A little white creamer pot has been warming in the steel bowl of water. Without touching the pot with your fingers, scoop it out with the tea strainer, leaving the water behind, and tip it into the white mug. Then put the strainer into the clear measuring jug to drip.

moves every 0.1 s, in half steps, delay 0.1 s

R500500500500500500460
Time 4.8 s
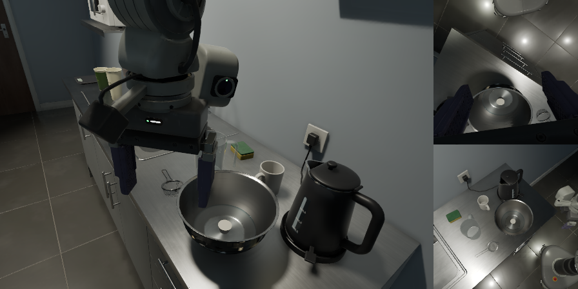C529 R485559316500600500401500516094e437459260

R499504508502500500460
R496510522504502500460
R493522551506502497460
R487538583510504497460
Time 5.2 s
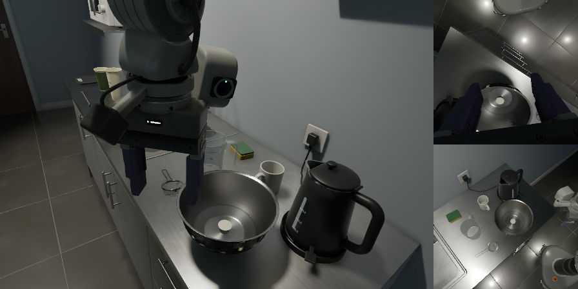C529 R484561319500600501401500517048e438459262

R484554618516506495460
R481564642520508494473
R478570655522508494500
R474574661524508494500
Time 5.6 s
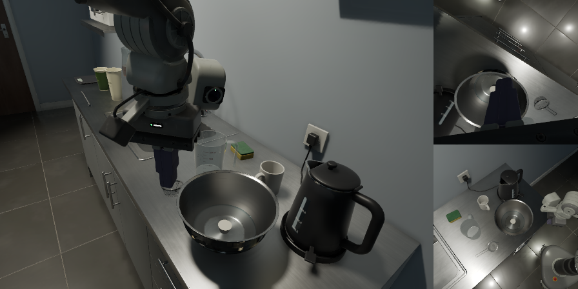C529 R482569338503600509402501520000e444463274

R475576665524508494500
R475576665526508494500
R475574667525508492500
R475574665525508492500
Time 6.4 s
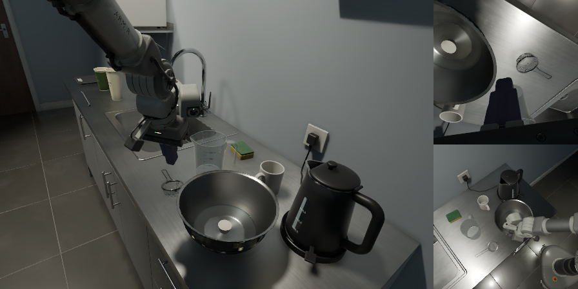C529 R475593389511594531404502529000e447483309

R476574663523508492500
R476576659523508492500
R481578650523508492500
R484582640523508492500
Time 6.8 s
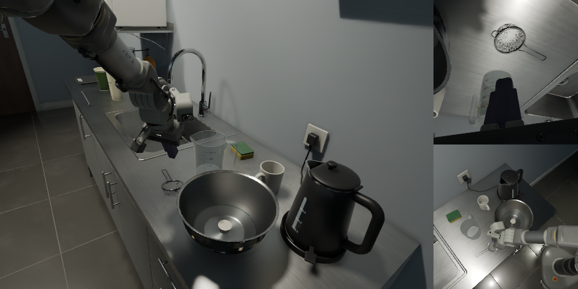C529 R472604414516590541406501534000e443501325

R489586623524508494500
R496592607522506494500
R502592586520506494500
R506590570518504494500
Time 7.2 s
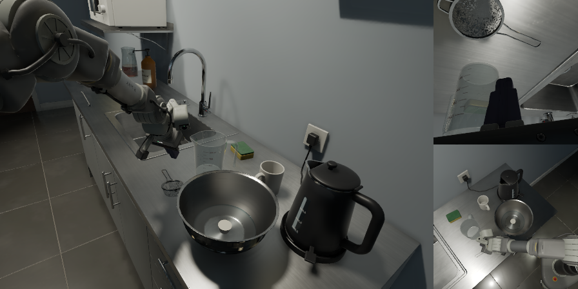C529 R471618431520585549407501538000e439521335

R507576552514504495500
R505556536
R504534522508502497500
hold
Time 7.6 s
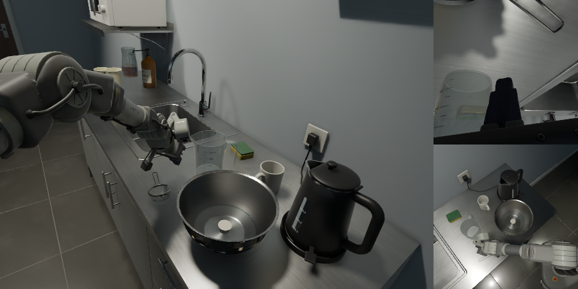C529 R471629438523582553408500539000e439535339

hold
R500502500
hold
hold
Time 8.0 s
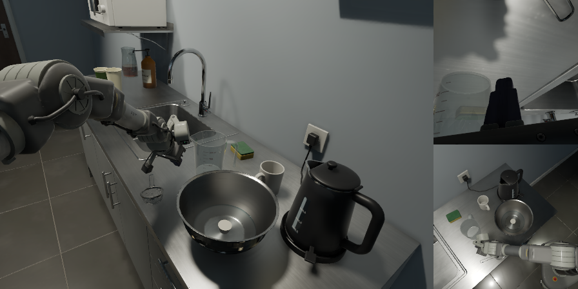C529 R471630439523581554408500539000e438536339

R500498500500502500540
R498498498498508504540
R495496492497520510540
R489496485496540520540
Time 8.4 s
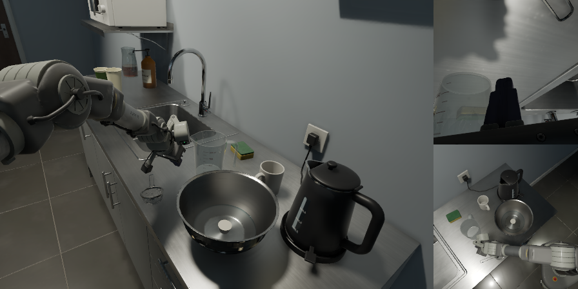C529 R471629439524581553410499543000e438536339

R482494476495560531540
R475492470493578539540
R469490467492588543534
R467490465490594547500
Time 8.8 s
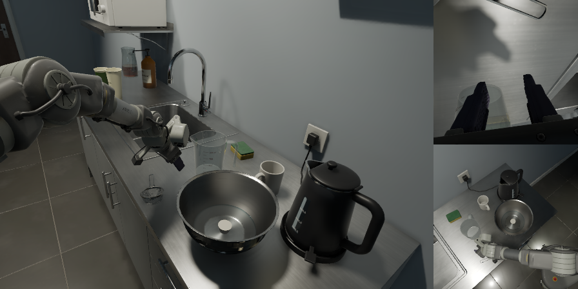C529 R468629435525587542432485572064e432536339

R465492463488598549500
R463496463488598549500
R463500463488598549500
R463504463488598549500
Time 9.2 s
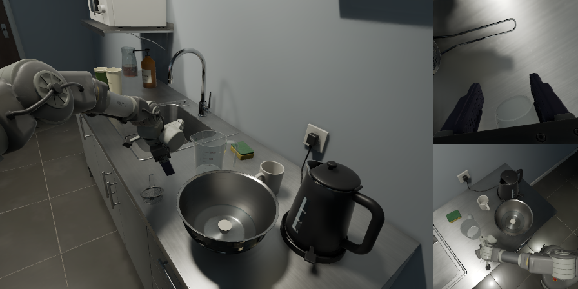C529 R463628430520594527475478594064e430538340

R461510465488598549500
R461516465489598551500
R461522467490598549500
R461530469490590547500
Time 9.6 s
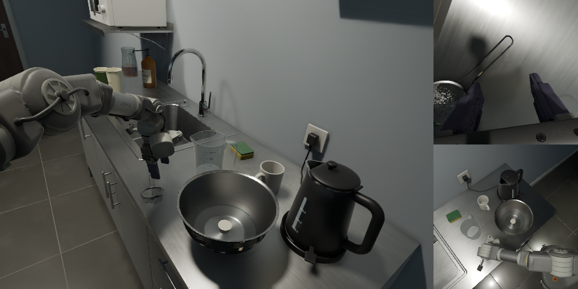C529 R457629425505599515531484594064e432541340

R465540473492580541500
R476550480493558531500
R485554487496536520500
R491546495
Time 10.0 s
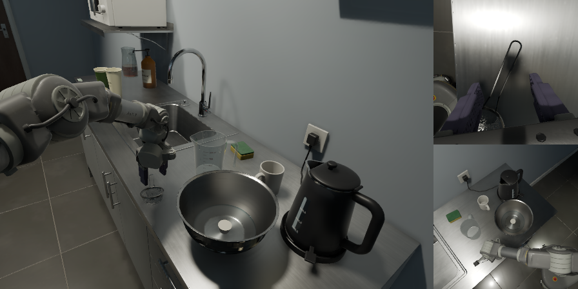C529 R452637421490599512569498572064e436544340

R496532498
R500518498500504502500
hold
hold
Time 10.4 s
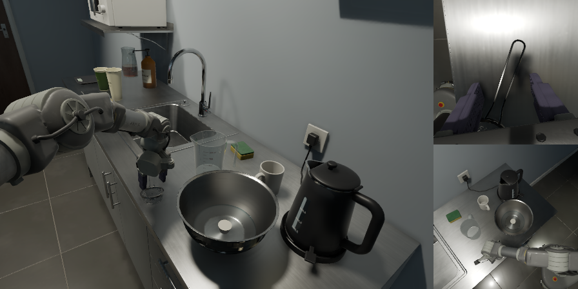C529 R452641421488598512572500570064e437547340

hold
R500500500
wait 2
R500500500500500500460
R500500498500500500460
R500500498500500500460
hold
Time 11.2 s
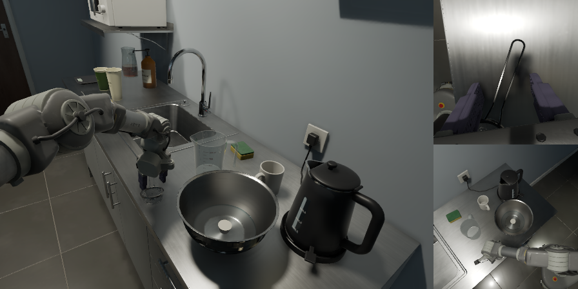C529 R452641421488598512572500570064e437548340

hold
R500498500500500500460
R500498500500500500475
hold
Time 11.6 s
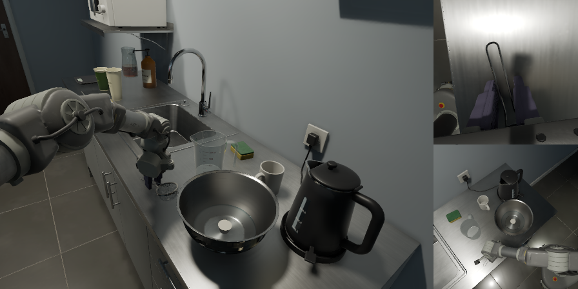C529 R452641421488598512572500570019e437547340

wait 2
R500498500500498500500
R500494498500494500500
R498488496500486500500
R497482490500472500500
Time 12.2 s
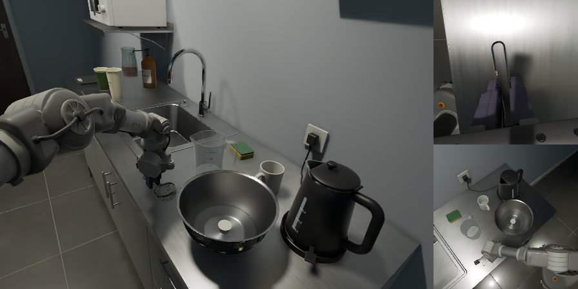C529 R452641421488598512571500571017e437547340

R497480486500458500500
R498484480500444500500
R502490476500436500500
R506496473498430500500
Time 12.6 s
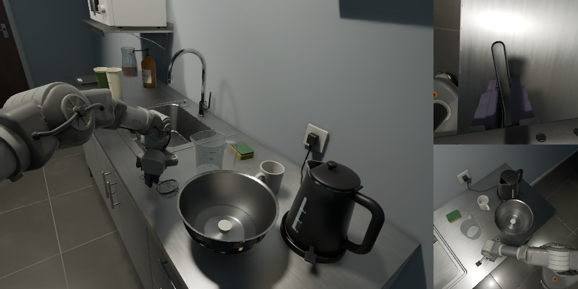C529 R451638419485598509553500585017e438544340

R507498471498430500500
R513498471500428500500
R515502469500430500500
R519506470500434500500
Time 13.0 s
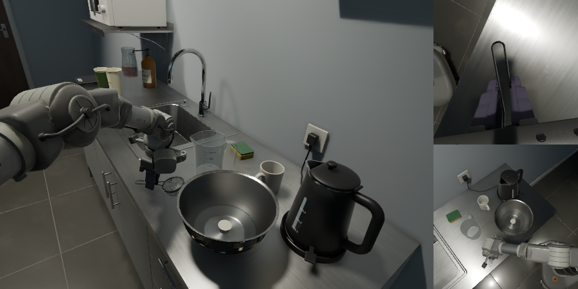C529 R453638414483598503518500598017e441544339

R518514472500442500500
R514516481500456500500
R509516485500472500500
hold
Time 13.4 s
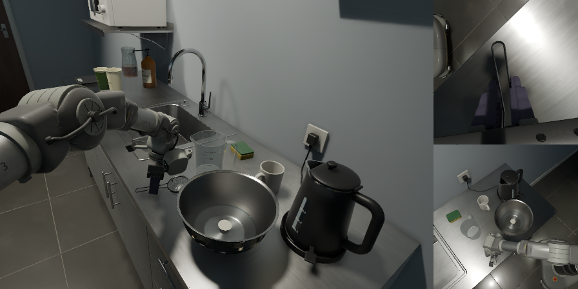C529 R455640411483598498487500599017e443546339

R504506496500494500500
hold
R502500500500498500500
hold
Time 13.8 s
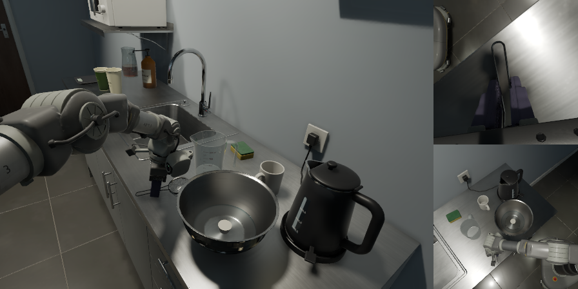C529 R456641410483598497483500599017e444546339

hold
R500498500500500500519
hold
hold
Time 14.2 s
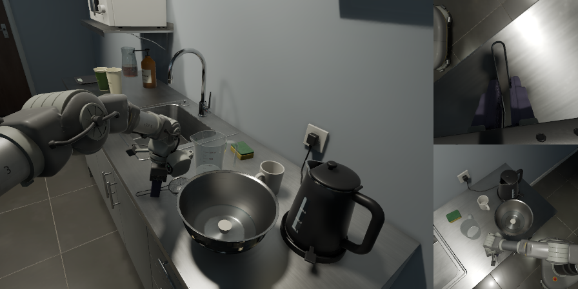C529 R456641410483598497483500599017e444546339

hold
hold
hold
hold
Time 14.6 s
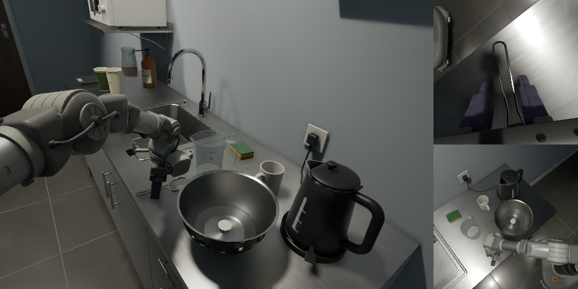C529 R456641410483598497483500599036e444546339

R498500498501500494500
R498500498503500484500
R496498498505500465500
R496496498509500449500
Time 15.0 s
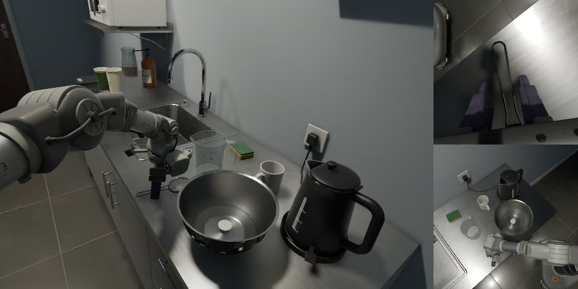C529 R456641410489599498483501599036e440543339

R494492499512500433500
R494492497513500425500
R494490497515500418500
R494490499515500416500
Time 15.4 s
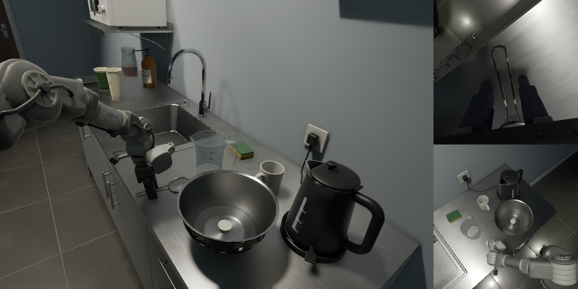C529 R455641409525597504483501599036e419538339

R492490501515500418500
R490490501513500425500
R490490503513500439500
R492492501510500455500
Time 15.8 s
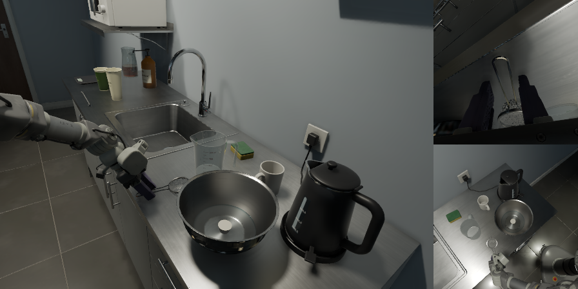C529 R454640409557581509484501599036e401545336

R496494500
R498496500503500486500
hold
hold
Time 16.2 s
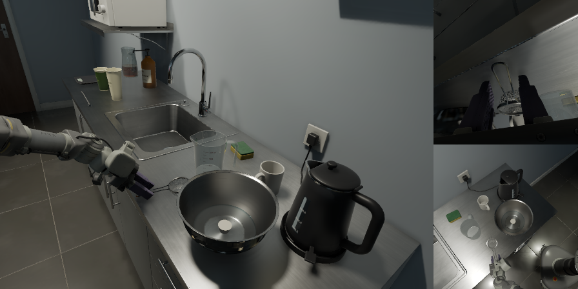C529 R453639409569571511484500599036e392554333

hold
hold
R502504500500498500500
R504506502500494498500
R504510500
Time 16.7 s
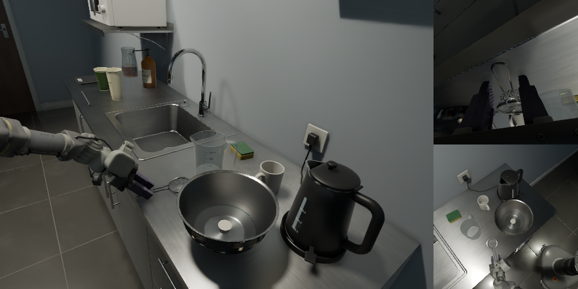C529 R453639409570571511484500599036e392554333

R502508500
R500508500
R500510500
R500500500
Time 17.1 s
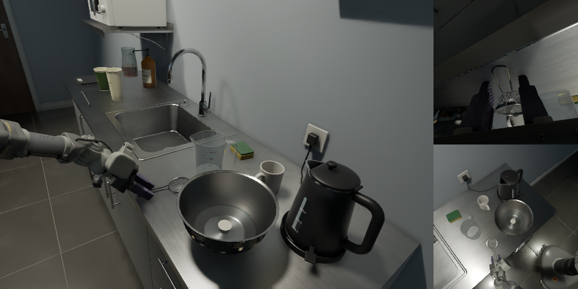C529 R454640409570570513481500598036e391555333

hold
hold
hold
hold
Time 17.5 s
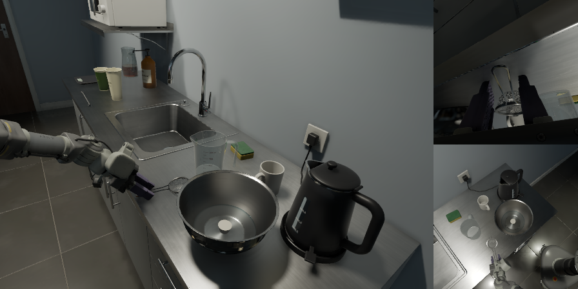C529 R454640409570570513481500598036e391555333

hold
hold
R500498500
hold
hold
hold
R502498498
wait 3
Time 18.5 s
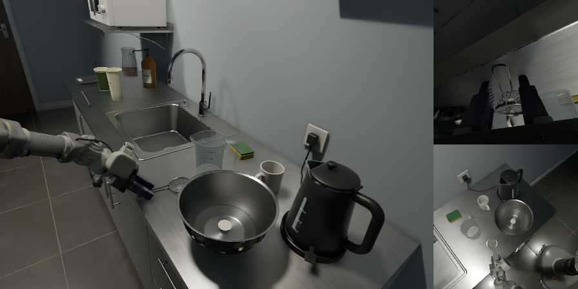C529 R454640409570570513481500598036e391554333

R500498500
hold
hold
R500498498500500500464
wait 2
R500500500
hold
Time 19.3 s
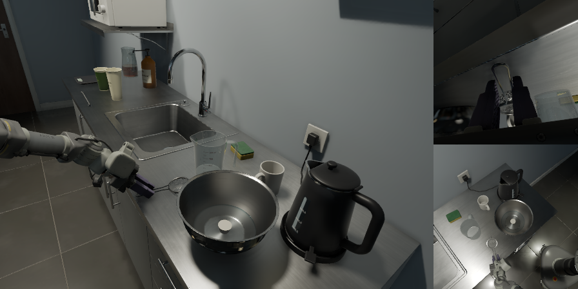C529 R454640409570570513481500598017e391554333

hold
R500492500500500502500
R500480500
R500454500501502506500
R498424502501504508500
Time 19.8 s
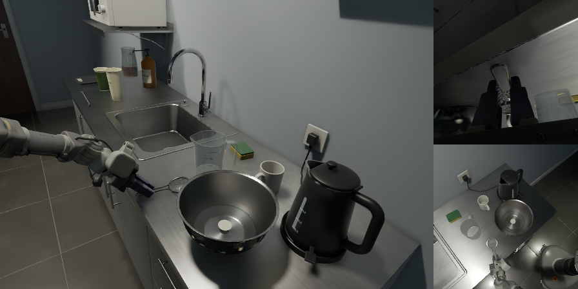C529 R454638409569571513481500598017e391552333

R498392502501506512500
R498372504501506516500
R502360498502508520500
R507356491500512526500
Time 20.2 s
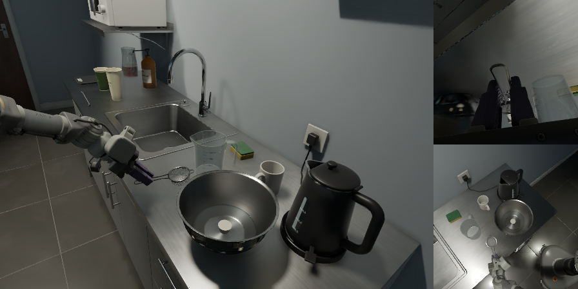C529 R453623410565575512484498599017e392535332

R516358480501516534500
R529362469502520546500
R542372454503522556500
R557382443504526566500
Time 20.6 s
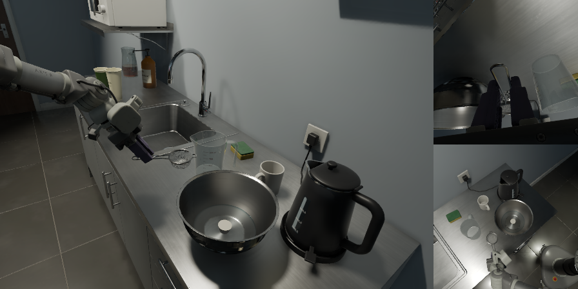C529 R456601407551586508493494600017e402513329

R568396434504528572500
R576410429505530576500
R584430428505530576500
R588452428505530578500
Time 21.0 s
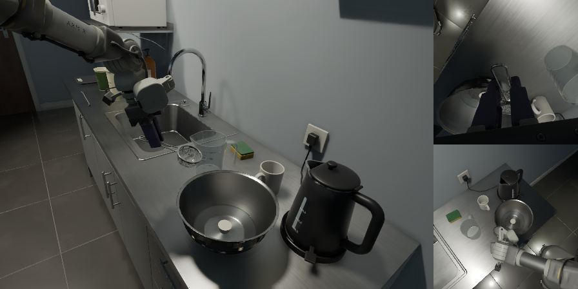C529 R466586397517598506510492599017e424495323

R590482432507528576500
R591514436507526574500
R582544446508522566500
R567570460507516554500
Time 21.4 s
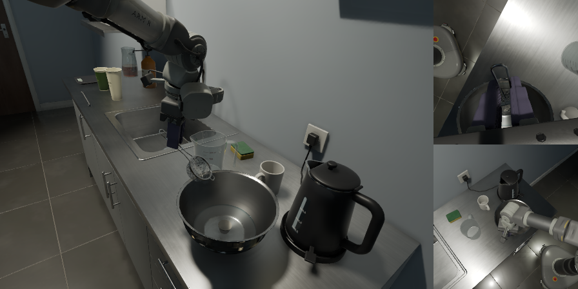C529 R480583387479597509527497596017e448494319

R548582474508510539500
R533586483506506528500
R521574490506502520500
R513558493
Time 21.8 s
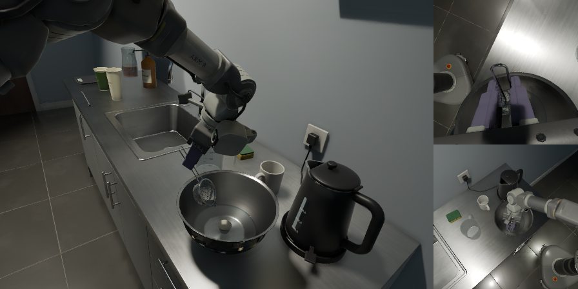C529 R487595383459590514532500595017e462503320

R508538495503500508500
hold
hold
hold
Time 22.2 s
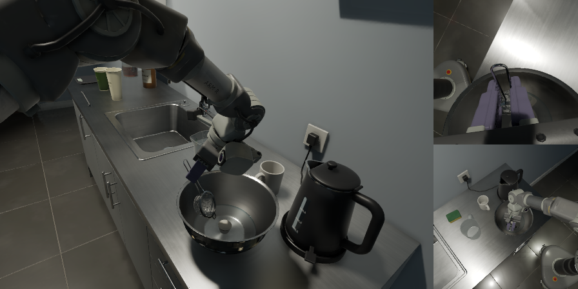C529 R489601382455588515532500595017e465506321

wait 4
R498500500
hold
hold
R500502500
R502506500
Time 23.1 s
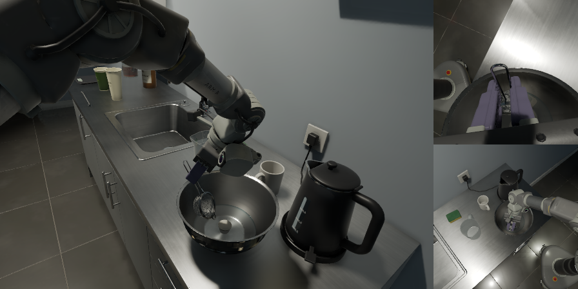C529 R488602382455588515532500595017e465507321

R504510498
R504512498
R504514498
R504514498
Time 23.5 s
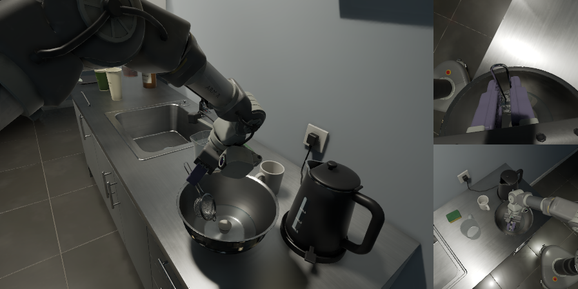C529 R489603382455588515532500595017e465508321

R504514498
R506514497
R506514497
R504514498
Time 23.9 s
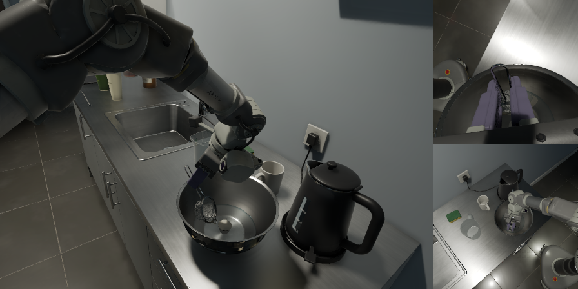C529 R490606382455588515532500595017e466509321

R504514498
R504514498500502500500
R504514498
R504514498
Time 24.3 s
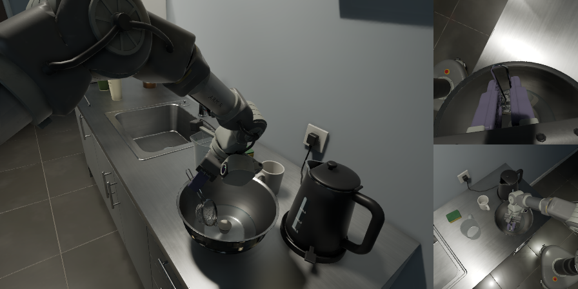C529 R490608381455588515533500594017e467511322

R504514498
R506514497
R504512498e499510506
R504510500
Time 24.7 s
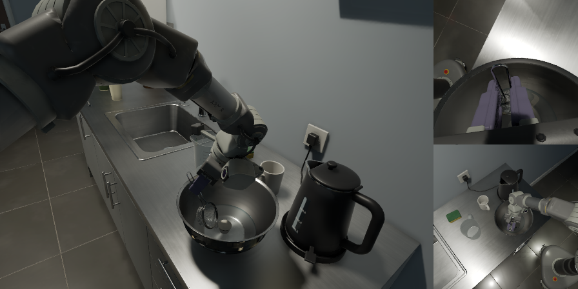C529 R491610381455588516533500594017e468512322

R500506500
R500504500
R500502500
R500504498
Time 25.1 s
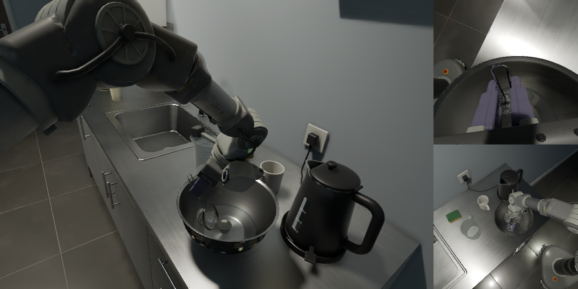C529 R491611381455588516533500594017e467513323

hold
R500504500
R500500500
hold
hold
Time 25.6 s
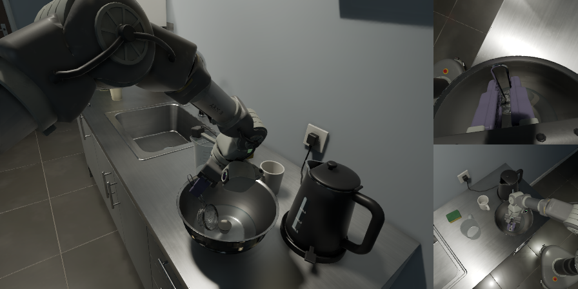C529 R491612381455588516533500594017e467513323

hold
hold
hold
R500498500
hold
R500496500
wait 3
R549510482494500482500
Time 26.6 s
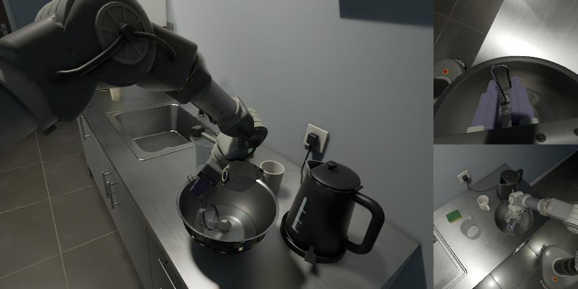C529 R491611381455588516533500594017e467513323

R591518466491500467500
R593514466489500463500
R562500476489500467500
R531486487489500471500
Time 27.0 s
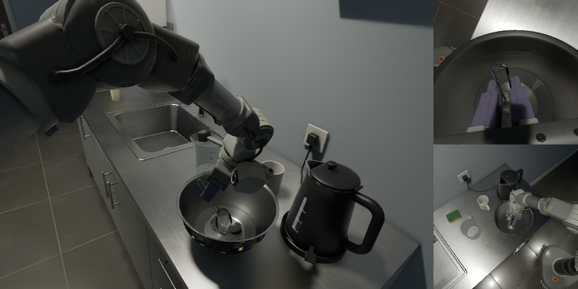C529 R502613377467594512533500594017e467513323

R515478493489500471500
R512484495486500461500
R508494495484500451500
R500504500479500442500
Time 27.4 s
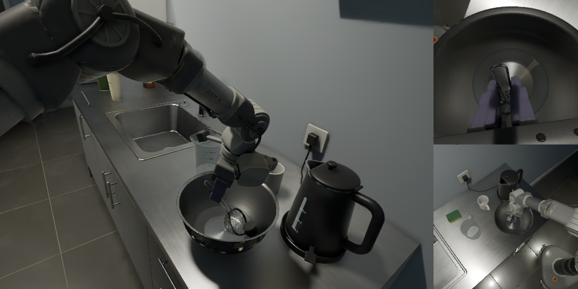C529 R505611376484598506533500594017e458509325

R496508502476500434500
R494512503476500430500
R496510502475498428500
R498502500478498432500
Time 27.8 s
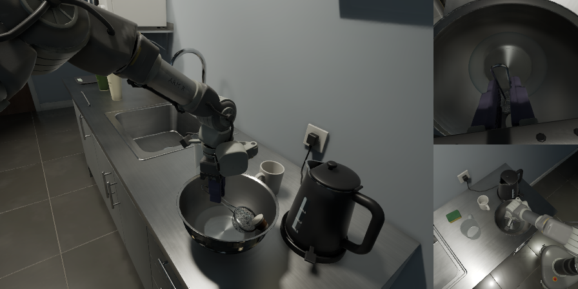C529 R505613376517598494533500594017e438512332

R500490500478498438500
R498480502481500439500
R494474503481500441500
R488464505481500445500
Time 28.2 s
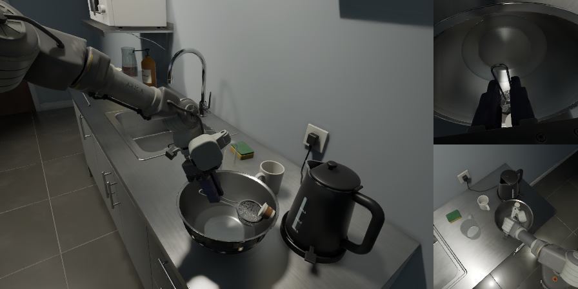C529 R505612376548586483533500594017e419522336

R484458505484500453500
R486456505489500465500
R488462503492500475500
R492474503
